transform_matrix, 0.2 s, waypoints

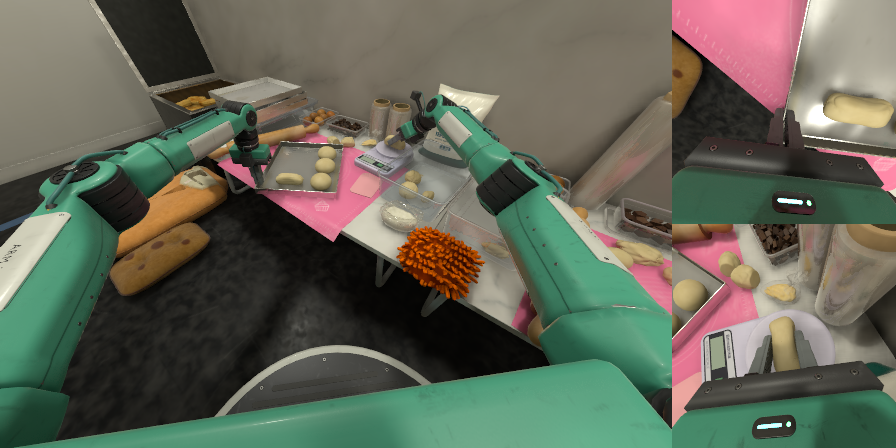R 935 -336 70, 59 38 -71, 54 -84 0, 31. L 795 173 27, -1 -1 -100, -21 -98 1, 4. Camera 135 -10 473, 69 -8 -72, -12 -99 0
right matrix: 0.600 0.539 0.591 0.935 0.384 -0.842 0.379 -0.336 0.702 -0.001 -0.713 0.070; gripper: 0.031
left matrix: 0.977 -0.213 -0.006 0.795 -0.213 -0.977 -0.009 0.173 -0.004 0.010 -1.000 0.027; gripper: 0.004

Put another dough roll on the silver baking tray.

right matrix: 0.598 0.539 0.593 0.930 0.385 -0.842 0.378 -0.295 0.703 0.003 -0.711 0.110; gripper: 0.029
left matrix: 0.980 -0.201 0.001 0.795 -0.201 -0.980 -0.001 0.174 0.001 0.001 -1.000 0.027; gripper: 0.000
